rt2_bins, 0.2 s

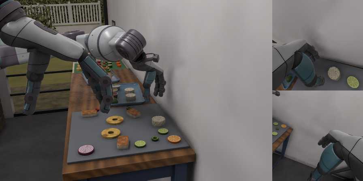R 582 -329 312, 1 0 -100, 100 0 1, 119, tips 21 -14 152, 30 130 154, 6 130 155. L 824 177 128, 0 1 -100, -61 -79 0, 66, tips 21 -15 153, 34 -102 155, 9 -101 155. Camera 679 -805 496, 7 94 -33, 100 -9 -3

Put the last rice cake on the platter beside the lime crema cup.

0 128 128 128 128 128 128 0 128 128 128 128 128 128 128 128 128 137 115 108 128 129 146 113 128 128 128 128 128 128 128 128 128
